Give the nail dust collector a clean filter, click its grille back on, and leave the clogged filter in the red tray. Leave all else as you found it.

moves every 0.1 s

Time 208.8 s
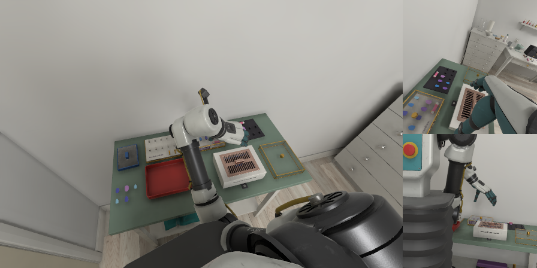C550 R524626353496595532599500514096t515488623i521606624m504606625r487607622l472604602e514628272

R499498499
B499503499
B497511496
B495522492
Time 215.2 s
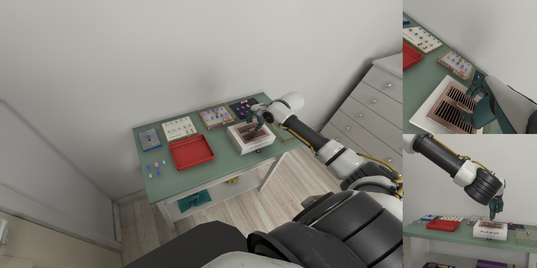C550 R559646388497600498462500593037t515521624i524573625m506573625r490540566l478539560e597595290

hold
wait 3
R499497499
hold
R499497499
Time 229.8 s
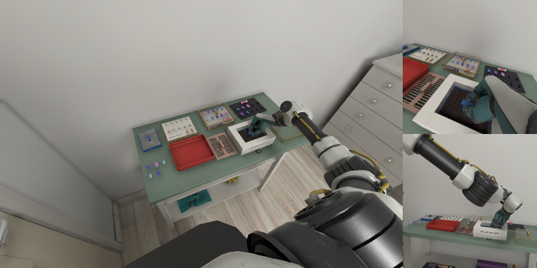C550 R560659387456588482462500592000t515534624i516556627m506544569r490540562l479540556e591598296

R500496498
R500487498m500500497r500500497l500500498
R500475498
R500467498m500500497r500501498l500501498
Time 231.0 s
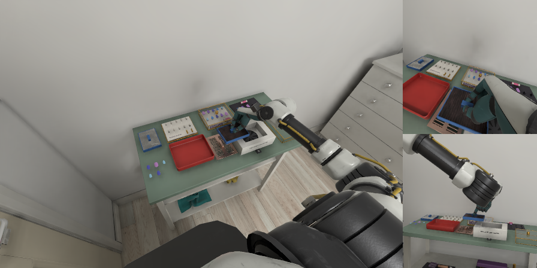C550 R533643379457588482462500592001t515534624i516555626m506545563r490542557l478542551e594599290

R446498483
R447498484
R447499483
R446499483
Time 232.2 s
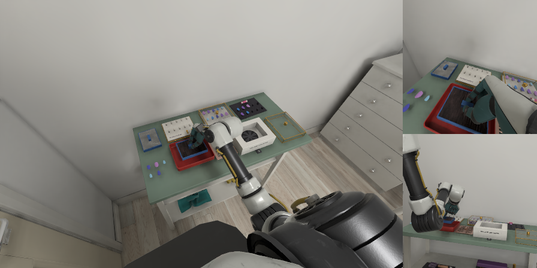C550 R490653366456588482462500593001t515534624i516555626m506545562r490542556l478542551e548629278

hold
R498499499
R498506500499502498500
R497514502499503497500
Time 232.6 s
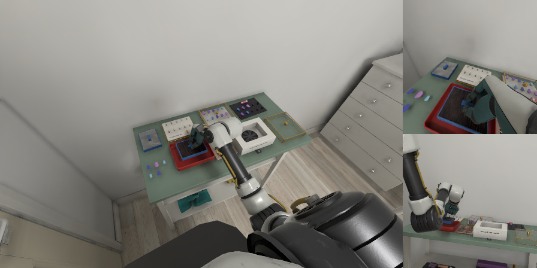C550 R489654366457588482463501593001t515534624i516555626m506545562r490542556l478542551e547630278

R498518502499503497500
R499519500
R500515499
R500510499
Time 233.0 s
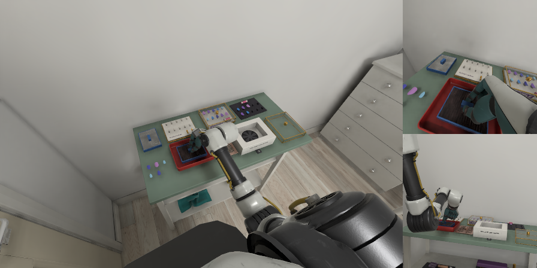C550 R489662366459589483466503594001t515534624i516555626m506545562r490542556l478542551e544630277

R499504499
hold
Rt503515495i503484494r500501500
hold
Rt502511497i502488496
Rt500504499i500496499
R499499499t499499500i499501500r500499500
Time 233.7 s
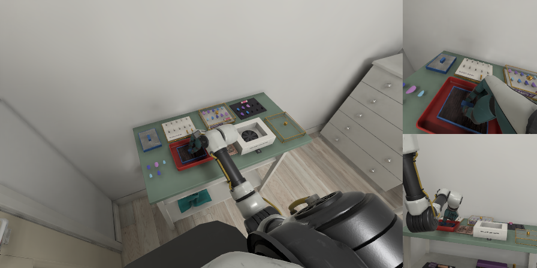C550 R489663366458589483466502594002t515533624i516555626m506545562r490543556l478542551e543631276

Rt500497500i500503500
R499496499t500495500i499505500
R499486499t501483499i499521498m500499505r500499502l501498502
R498473500t500478500i499529498m500499504r500499506l500499503
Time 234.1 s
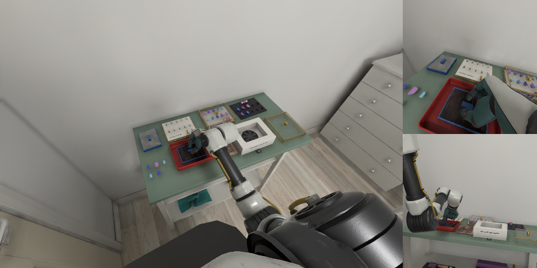C550 R489660366459589483466502594019t515522624i515568626m506544565r490541557l478541552e543630277

R491462503t500486500i499521499m500499508r500499506l501498506
R481460507501499500500i500509500m500500506r500499503l500499505
R466471512500498501500i500500501m500500506r500500502l500500502
R455487515500497501500m500500504r500500502l500500502
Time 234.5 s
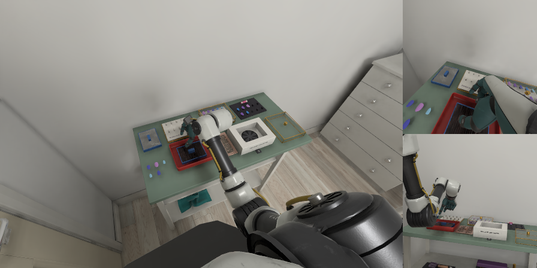C550 R479648370458589482464502593036t515512624i515583626m506544572r490540563l478540557e535629282

R449496517i500499500r500500502
R449498517501498501500r500500502l501499503
R450498517501498501500r500500502l500500501
R450498516501497501500l500500501
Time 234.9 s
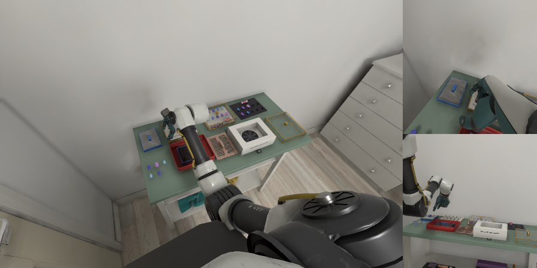C550 R459647377458589481461501592035t515512624i515582625m506544574r490540565l479539559e516623289

R450498516
R451500516501498500500
R458509514
R467518511501499501500
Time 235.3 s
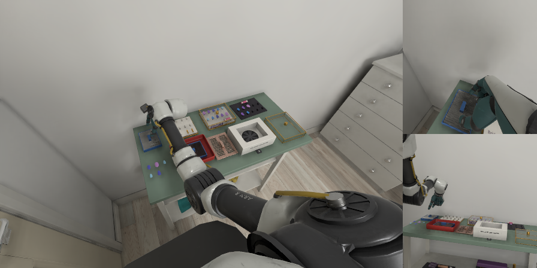C550 R441650384458589480458501591036t515512624i515582625m506544574r490540566l478539560e503613297

R481523505
R493521502
R499513499
hold
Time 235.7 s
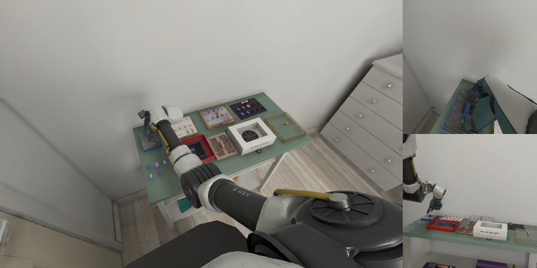C550 R437657385457588480458500591036t515512624i515582625m506544574r490540566l478539560e501610299

hold
hold
R501506499t500505500i500495500
R501513498500499500500
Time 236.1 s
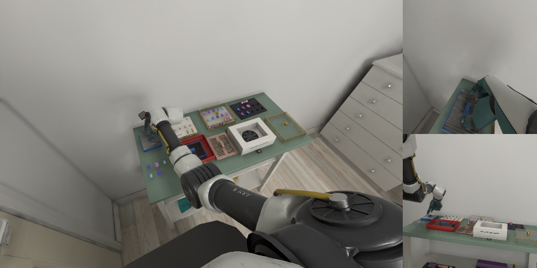C550 R438659385457588480458500591032t515514624i515579625m506544574r490540566l478539560e501610299

R502515498i500495500
R502512498t500504500i500495500
R502507498t500504500i500495500
Ri500495500
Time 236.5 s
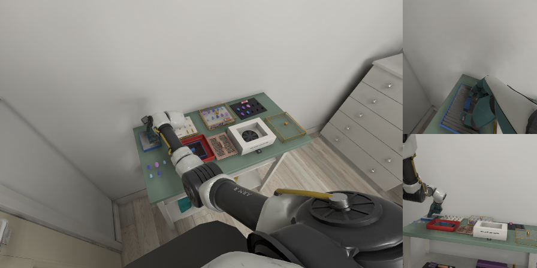C550 R438664384457588480457500590024t515519624i515573625m506544574r490540566l478539560e501610300

R500499499t500504500i500495500
Rt500504500i500495500
Rt500504500i500495500
Rt500504500i500494500
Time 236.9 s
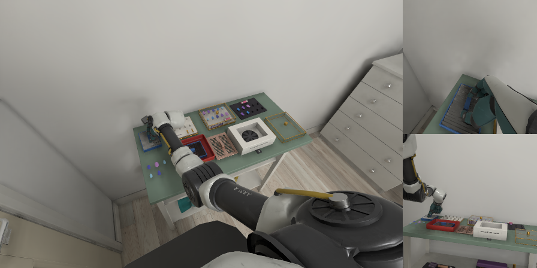C550 R438664385457588480457500590018t516523624i515569626m506544574r490540566l478539560e501610300

Rt499504500i500499500
Rt499504500
Rt499502499i500496499
Rt500506499i501490498m500500499r500500499l501500499
Rt500511497i502484496m500500497r500500497l501500497
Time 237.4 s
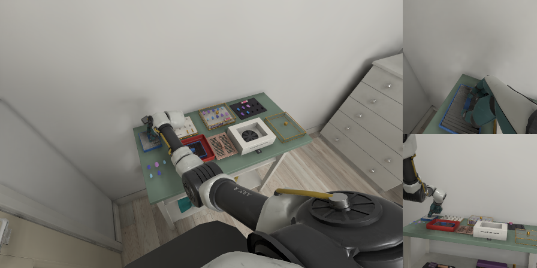C550 R438664385457588480457500590015t515525624i515566625m507544574r490540565l479539559e501610300

Rt501514497i502484496
R499496499t500510498i501489497m500500497r500500497
R499484499t501512497i502488496m500500497r500500497l501500498
R499470499t501511497i502490497m500500497l501500498
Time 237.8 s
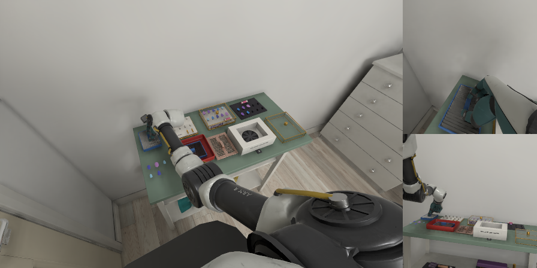C550 R438661385457588480457500590014t515525624i515565625m507544570r490540561l479539556e501610300

R501458499t500506499i501495499m500500497r500500497l500500498
R505455498500502500500m500500497r500500497l500500498
R521465499500508499500t500507499i500493499m500500497r500501498
R538481498500514499500t501508498i501491498m500500497r500501498l500501498
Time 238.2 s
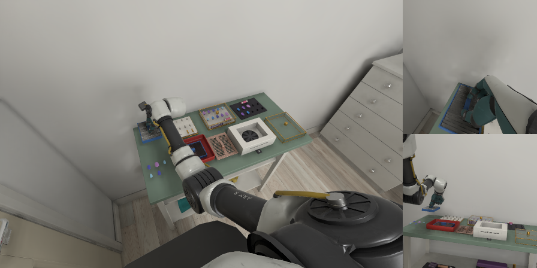C550 R444646385457589483464500593015t515525624i515565626m507544566r491541558l479539554e502612297

R549492498501518499500t501510498i501490497
R552496498501519500500t501511497i502488496m500501498r499501498
R552499498501520499500t501513497i502488496l500501499
R551499499501520499500t501514497i502487496r499501499l500501499
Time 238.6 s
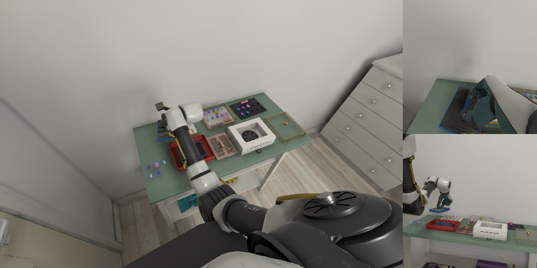C550 R462645385454589495487499599015t515525624i515565625m507545564r490542557l479541552e512622289

R551499499501520499500m500501499r500501499
R552498499501520499500l500501499
R551498498500519499500t502513497i502488497r500501499
R552498498500519498500t501514496i502487496
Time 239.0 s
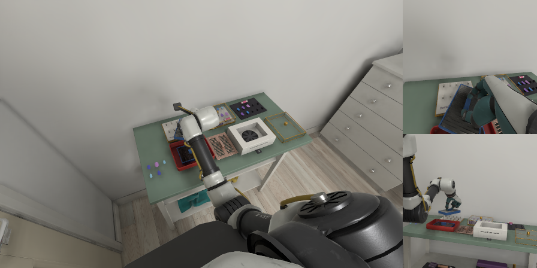C550 R486645385456589510519498598015t515525624i515565625m507546563r490543556l478542551e523627283

R551499499500519498500
R550499499501520498500
R550498499501520499500t501512498i502489497
R550498499500520499500t501513497i502487496
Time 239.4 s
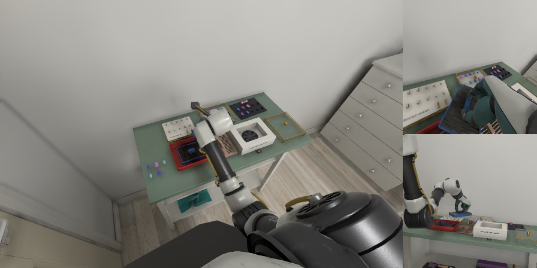C550 R508645386463590522546497589015t515525624i515565625m507546563r490543556l478542551e535630280

R550498499500520499500t501512498i502489497
R551499499500520498500t501507498i501493498
R550499499500519498500t501506499i501495499m500499501r500500501l501499501
R551498499500520498500
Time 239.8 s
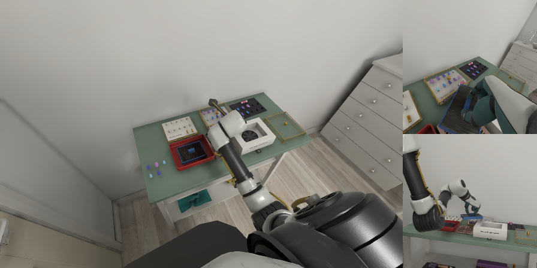C550 R526645386470590531566496575016t516524624i515565625m507545563r490543556l478542551e548629279

R550498499500520498500
R550498499500520498500i501493499m500500501r500500501
R550498500499520499500i500494499l500500501
R548499500499519499500
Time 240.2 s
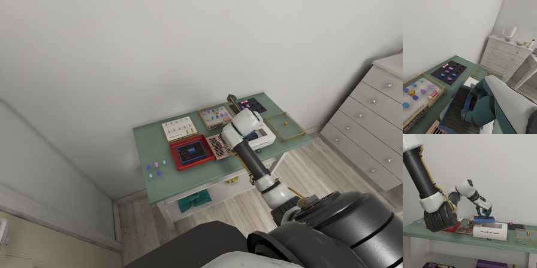C550 R548645386482591537584495554015t516525624i515566626m507545564r490543557l478541552e561625281

R539501500500515499500m500500501
R527502500500511499500
R514501499500506499500
R504499499
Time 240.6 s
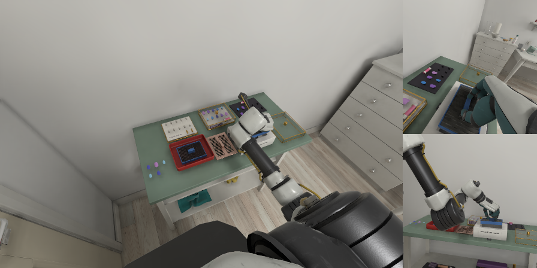C550 R560646386489591540592494539015t516525624i515566626m507545565r490543557l478541553e568622283

R500498499500501499500i501493498
hold
hold
R498503500500499499500
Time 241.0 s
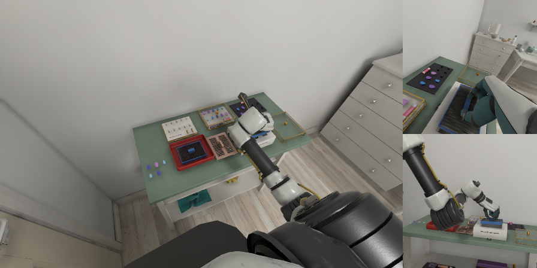C550 R561646386490591540592494538015t516524624i515565625m507545565r490543557l478541553e568622283

R498506500501498499500
R498508500
R498506499
R497503500
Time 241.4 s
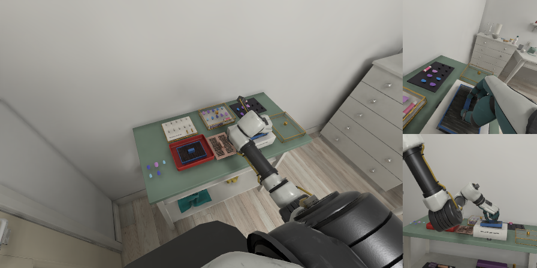C550 R560649387490591540591493540015t516524624i515565625m507545565r490543557l478541553e567623282

R496500501
R495499502
R495500501
R496502500
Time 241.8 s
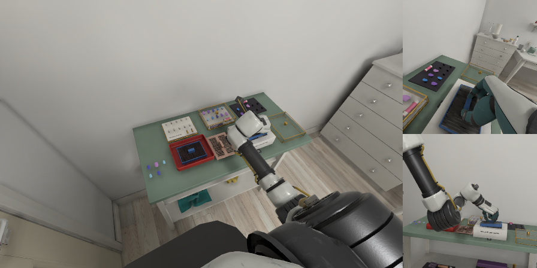C550 R559650387490591540592493540015t515525624i515566625m507545565r490543557l478541553e564624282

R498504500501500501500
R500507499503500504500t501507499i502490498m500500499
R502510498504500506500t501508498i502488497r500500499l500500499
R502512498503500506500t501510498i502487497m500500498
